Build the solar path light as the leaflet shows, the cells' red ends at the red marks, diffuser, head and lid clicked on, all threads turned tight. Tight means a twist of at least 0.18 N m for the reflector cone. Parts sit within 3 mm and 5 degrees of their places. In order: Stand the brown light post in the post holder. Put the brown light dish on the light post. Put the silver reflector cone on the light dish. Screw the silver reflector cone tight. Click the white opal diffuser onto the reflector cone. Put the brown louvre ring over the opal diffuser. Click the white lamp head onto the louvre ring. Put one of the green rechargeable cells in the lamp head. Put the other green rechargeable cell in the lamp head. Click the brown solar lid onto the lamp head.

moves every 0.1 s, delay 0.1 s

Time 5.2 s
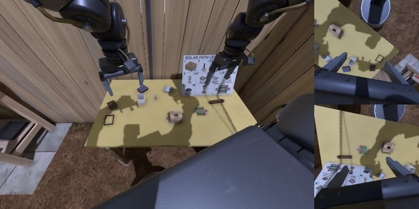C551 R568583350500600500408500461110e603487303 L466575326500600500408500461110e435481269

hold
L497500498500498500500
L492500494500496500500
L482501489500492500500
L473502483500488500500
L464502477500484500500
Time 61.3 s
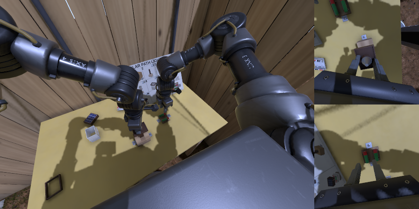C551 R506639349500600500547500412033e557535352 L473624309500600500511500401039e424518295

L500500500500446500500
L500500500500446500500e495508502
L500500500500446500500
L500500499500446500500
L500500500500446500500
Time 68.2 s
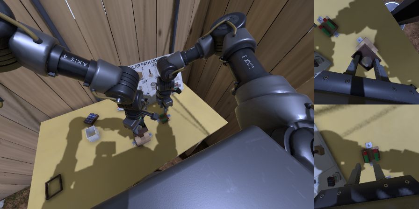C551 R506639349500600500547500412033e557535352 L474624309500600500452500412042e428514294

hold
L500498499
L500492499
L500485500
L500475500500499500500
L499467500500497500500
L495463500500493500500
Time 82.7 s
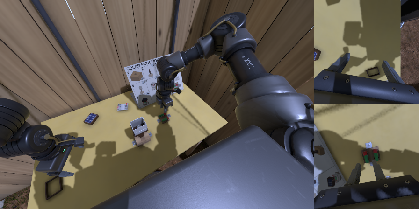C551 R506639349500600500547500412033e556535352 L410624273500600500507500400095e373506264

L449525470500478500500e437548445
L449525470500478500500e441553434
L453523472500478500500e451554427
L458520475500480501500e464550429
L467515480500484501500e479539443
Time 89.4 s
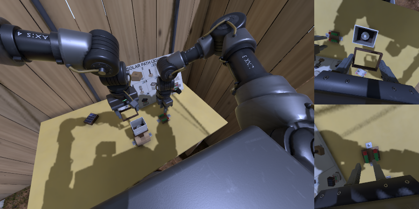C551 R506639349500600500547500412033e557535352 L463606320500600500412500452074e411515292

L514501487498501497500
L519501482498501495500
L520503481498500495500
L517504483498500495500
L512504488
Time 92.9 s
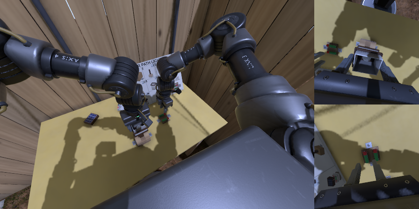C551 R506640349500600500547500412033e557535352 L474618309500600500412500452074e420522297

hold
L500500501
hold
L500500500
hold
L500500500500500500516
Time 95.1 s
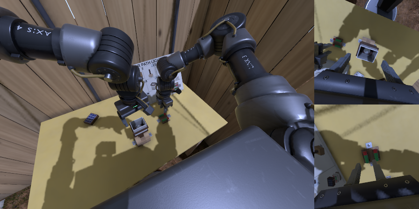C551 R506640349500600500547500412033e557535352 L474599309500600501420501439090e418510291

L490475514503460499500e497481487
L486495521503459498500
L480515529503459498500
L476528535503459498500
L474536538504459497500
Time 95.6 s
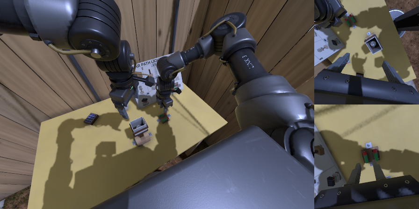C551 R506639349500600500547500412033e557535352 L468590318499600506478506403096e415504287

L474538538504459497500
L474539537504459496500
L474539537505459496500
L473539538505459496500
L473539538505459495500
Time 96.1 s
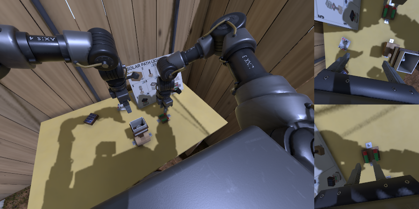C551 R506639349500600500547500412033e557535352 L455609337499599511551510414096e409523294

L474538538505460495500
L474538538505459495500
L475537537505461494500
L476536536505462494500
L479531530504468495500
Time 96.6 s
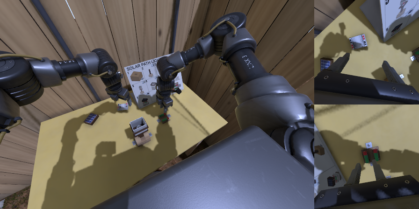C551 R506639349500600500547500412033e557535352 L442629357498599517596507472096e409542299

L485523523503476496500
L491514515503485497500
L496508509502491498500
L498504504
L499502502501498500500
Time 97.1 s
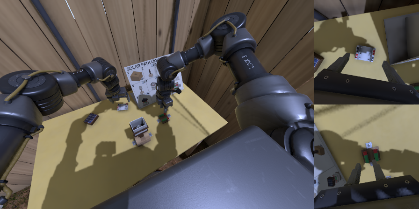C551 R506639349500600500547500412033e557535352 L434640368498598520599500512096e413554300

hold
hold
L499505500
L498511501
L497521501500499500500
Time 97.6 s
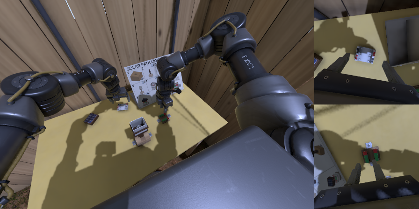C551 R506639349500600500547500412033e557535352 L434641369497598521599500513096e413555301

L498528502
L499529501
L499525500
L499517500
L500509500500500500460
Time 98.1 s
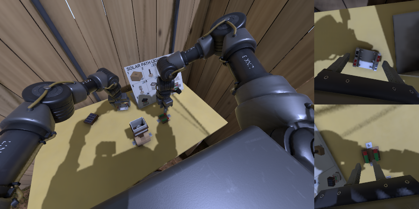C551 R506639349500600500547500412033e557535352 L433654369497598520599500514096e416564300

L500504500500500500460
L500502500500500500460
L500501500500500500460
L500500500500500500460
L500500500500500500490
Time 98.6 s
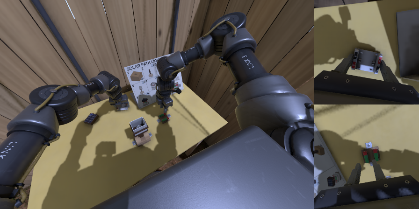C551 R506639349500600500547500412033e557535352 L433657369497598520599500514075e418566301

L500500500500500500490
L500500500500500500490
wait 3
L501495499500501500500
L501489498500503501500
L503480495499509502500
L506475491497516502500
L510470487495525503500
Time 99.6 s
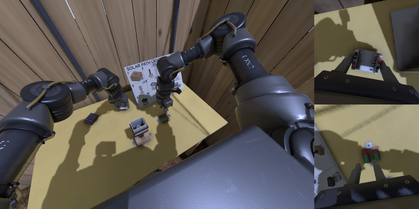C551 R506639349500600500547500412033e557535352 L434651368497598520600502505075e416562301

L513467482494534504500
L515467479494539504500
L516468478494542503500
L516469478493543502500e502463497
L516469477493543502500
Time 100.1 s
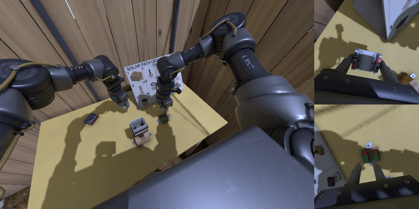C551 R506639349500600500547500412033e557535352 L441634358501599511582506443075e412546300

L516468477494543501500
L517468477495543500500
L516468478495543498500
L516468478495544497500
L516469477495544497500
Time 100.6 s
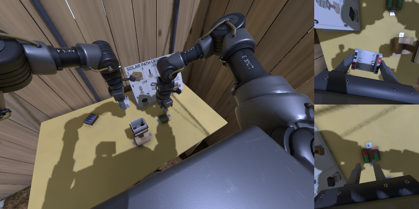C551 R506640349500600500547500412033e557535352 L449618346504600500518499402075e414528297

L518471476496544496500
L520477475496543495500
L521482473496543494500
L522489470497541493500
L521495471497538493500
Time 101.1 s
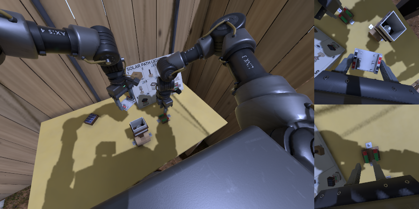C551 R506640349500600500547500412033e557535352 L459606333508599488443495418075e418513292

L518498475498531494500
L513499482498523495500
L508500489499514496500
L505500494499508498500
L502500497500503499500
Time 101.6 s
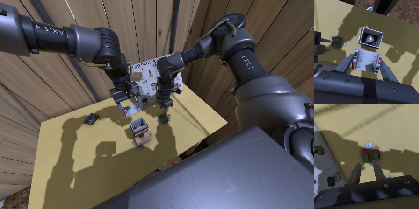C551 R506640349500600500547500412033e557535352 L466605323510598482413500450075e420509291

hold
L500500499500500500500
hold
hold
L502500496
L505501490
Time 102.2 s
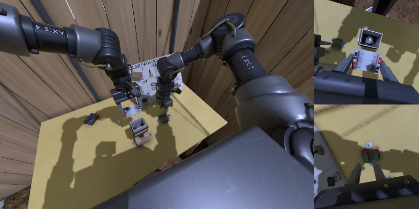C551 R506640349500600500547500412033e557535352 L466605323510598481412500452075e420509290

L510502482
L513503476
L513504473
L512505475
L509505483
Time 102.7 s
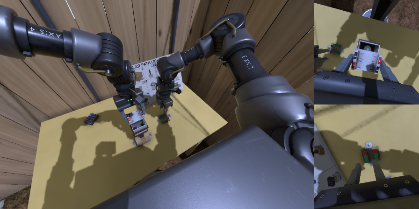C551 R506640349500600500547500412033e557535352 L471607313510598482412500452075e419509290

L505504491
L503502496
hold
hold
hold
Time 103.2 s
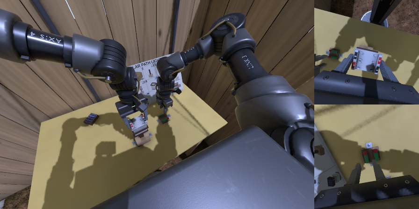C551 R506640349500600500547500412033e557535352 L474609308510598481412500452075e419510291

L499501500
L499503500
L500505500
L500505500
L500506500
L500507499
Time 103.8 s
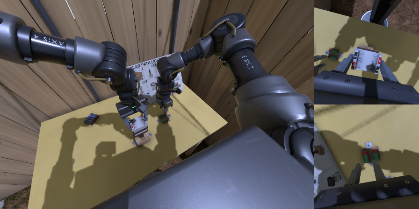C551 R506640349500600500547500412033e557535352 L474610308510598482412500452075e419511291

L500508499
L499510499
L499511500
L500511499
L500511499500500500500
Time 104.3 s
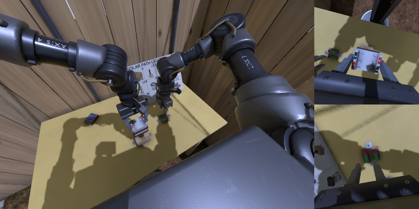C551 R506640350500600500547500412033e557535352 L474612309510598482412500452075e419512292

hold
L500510500
L499507500
L499505500
L499502500
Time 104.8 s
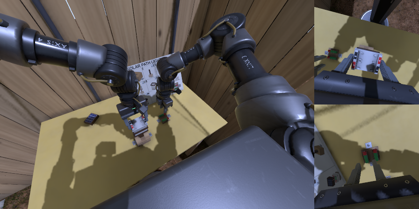C551 R506640350500600500547500412033e557535352 L474612309510598482412500452075e419512292

L500501500
hold
hold
R500505500 L500501499500500500516
R499512501
R498521501
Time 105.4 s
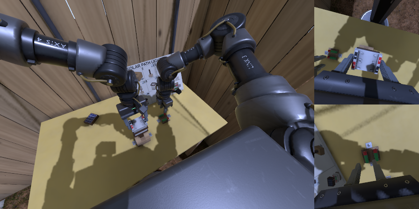C551 R506640350500600500547500412033e557536352 L474612308510598482412500452075e419512292

R498528501500499500500e498530504
R499529500e501531504
R500526500 L500499501
R500517500 L500498500
R500510499500500500466 L500498499
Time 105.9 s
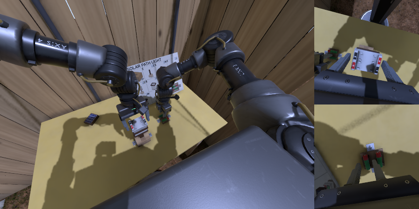C551 R506654350500600499548500412033e555548353 L474612308510598482412500452091e419512292

R499504499 L499492499
L500486500
L500480500
L500477500
L500480500
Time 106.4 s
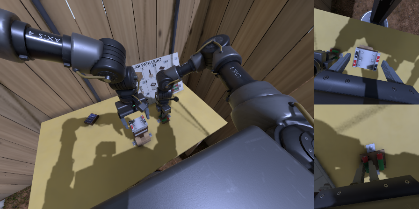C551 R506657350500600499548499412013e555551354 L474607308510598482412500452091e419509290

R500500500 L500485500
L500492499
hold
L500500500
hold
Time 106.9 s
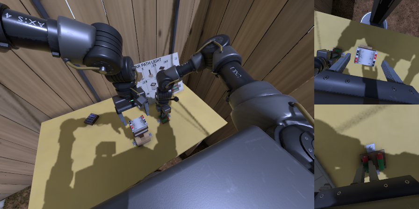C551 R506657350500600499548499412012e555551354 L474600308510598482412500452091e418504287

R500499500 L499500501500500500505
R500494500 L494500502500499500500
R499487499 L486500505501497501500
R495477496 L475501509501495502500
R490466492 L465503513501492502500
R485456488 L456507516502490503500
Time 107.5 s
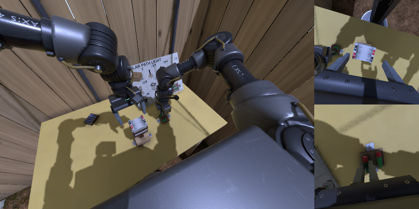C551 R505651349500600499548500412012e555547353 L468600310509598483414499449096e415504286

R482450484e489462494 L450513518502488503500
R479446482e484459491 L449519519502488504500
R477446481e483460489 L450523519502488504500
R478446481e484461488 L451525519502488504500
R478448480e484462486 L452527518503488503500
